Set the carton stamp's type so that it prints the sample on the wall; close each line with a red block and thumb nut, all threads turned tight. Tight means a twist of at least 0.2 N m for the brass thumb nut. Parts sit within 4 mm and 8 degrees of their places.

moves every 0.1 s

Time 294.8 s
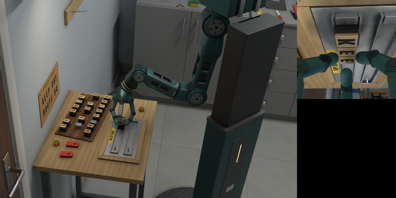C535 R485800619494590457579478443024t500477652i522513652m489506648e566764633

hold
Rt500497500m493504502
Rt500498500m491505503
Rm491505503
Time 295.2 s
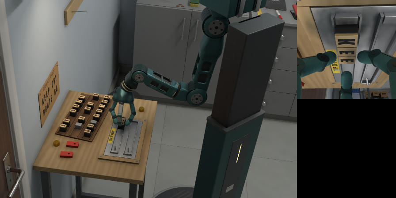C535 R485800619494590457579478443034t500473652i524514652m482511650e566764633

hold
Rm496502501
Rt500499500m498501501
Rm498501501
R500499500
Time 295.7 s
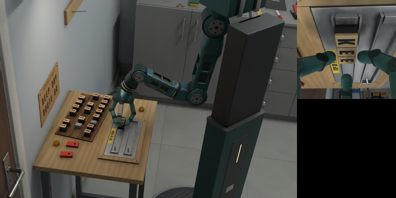C535 R485800619494590457579478443039t500472652i524514652m476514652e566764633

R500491500
R497484501
R484484506500501500500
R471490512500503500500
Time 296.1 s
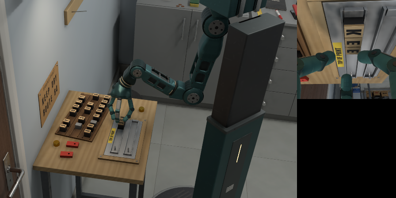C535 R483795620494590457579478443039t500472652i524514652m476514652e562764634

R460496516500504500500
R456501517500504500500
R458502516500503500500
R463502515500503501500
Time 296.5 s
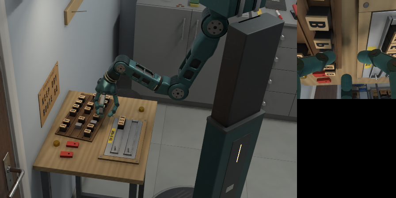C535 R464794628492590457576477439039t500472652i524514652m476514652e546760636

R472502512500503501500
R481501508
R490500503
R497500501501501500500
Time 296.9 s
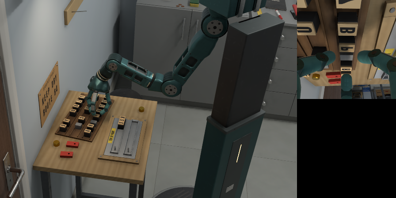C535 R457795631490590457574478437039t500472652i524514652m476514652e539758637

R500500500
hold
R501500500
R501505500500501500500
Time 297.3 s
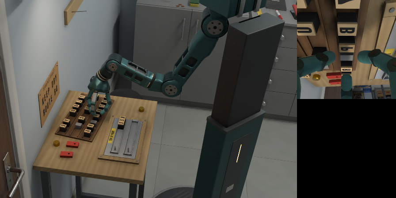C535 R457795631490590458574478436039t500472652i524514652m476514652e539758637

R501510500
R501512500500501500500
R500511500t500502500i498499500m502499500
R500508500t500504500i496498500m504498500
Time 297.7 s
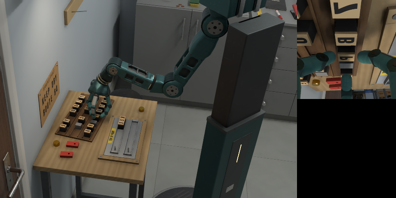C535 R457800631490590458573478435038t500473652i524514652m477513652e540758637

R500504500
Rt500504500i496498500m504498500
Rt500504500i496498500m504498500
Rt500504500i496498500m504498500
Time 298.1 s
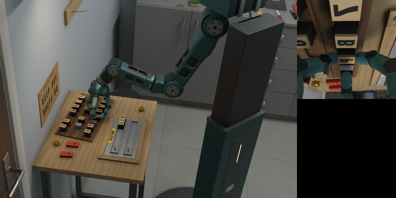C535 R457800631490590458573478435029t500477652i520512652m481511652e540758637

Rt500501499i498499499m501499499
Rt500503498i494497497m504497497
Rt500507497i490494495m508495496
R500498500t500508497i490494495m508495496
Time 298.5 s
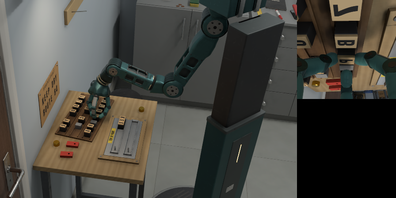C535 R457800631490590458573478435023t500478652i518511652m487508649e540758637

R500490500t500508497
R501481499t500508497i490494496
R508475495500499500500
R516474489500498500500
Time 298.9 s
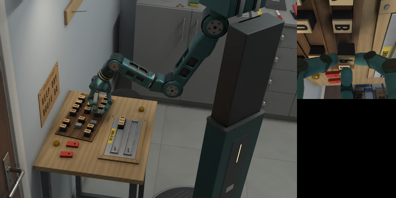C535 R459792630490590458574478436019t500478652i518511652m491505647e540758637

R528483482500496500500
R538494476500495500500
R543500472499494500500
R543501473499494500500
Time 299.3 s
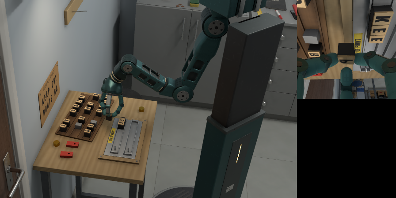C535 R475789619492590457578479441019t500478652i518510652m491505647e551762634

R537505476500495499500
R529511482500496499500
R516515490
R506516496
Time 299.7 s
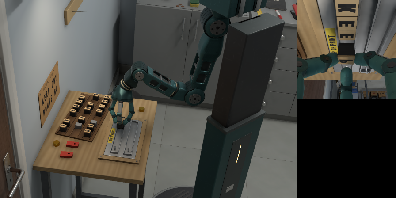C535 R485794613494590457581479445019t500478652i518511652m491505647e562764633

R500511499
hold
hold
hold
R500504502
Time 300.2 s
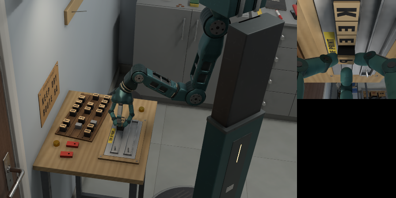C535 R485796613495590457581478445019t500478652i518511652m491505647e563764633

R500509504
R501510504
R501508504t500506498i493495497
Rt500502499i498498499
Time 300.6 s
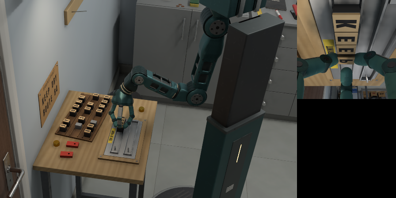C535 R485799614495590457581478445019t500478652i518511652m491505647e565764633

Rt500499500i501500500m499500500
R499500500t500498500i501501500m499501500
Rt500498500i501501500m498501500
Rt500497500i502501500m497502501
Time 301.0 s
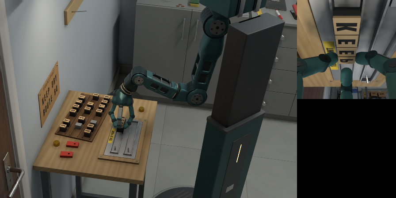C535 R485800614495590457581478445023t500476652i520512652m490506647e565764633

Rt500496500i503502500m496502501
Rt500498500
Rm498501500
Rm494504502
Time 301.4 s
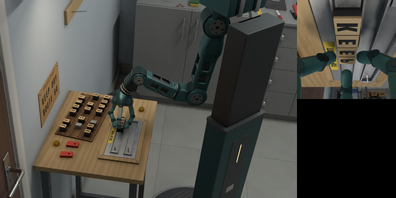C535 R485800614495590457581478445029t500473652i523513652m486508648e565764633

Rt500499500m492505503
Ri501500500m491505504
hold
Rm496502502
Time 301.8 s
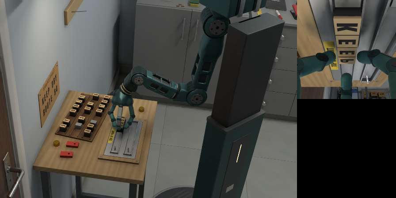C535 R485800614495590457581478445037t500472652i524514653m478513652e565764633

hold
R500498500
R500490500
R496482500
R479482500500501500500
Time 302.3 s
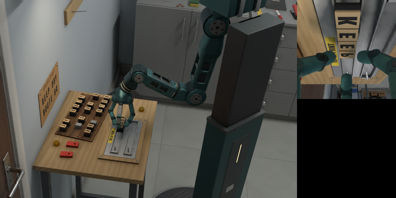C535 R485797614495590457581478445038t500472652i524514653m476514653e563764633

R461488500500503500500
R450495501500504500500
R446499501500504500500
R446500501500504500500
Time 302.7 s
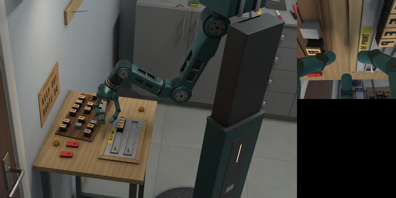C535 R465793615493590457578478441038t500472652i524514653m476514653e545760632

R447499501500504500500
R448499501500505501500
R452501501500505501500
R466507501
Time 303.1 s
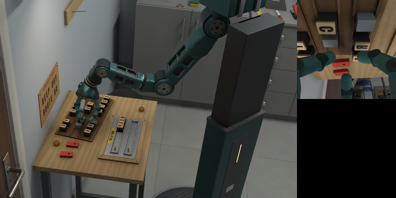C535 R444793615491590457574477437038t500472652i524514653m476514653e527751632

R481512501
R493510500
R499504500
hold
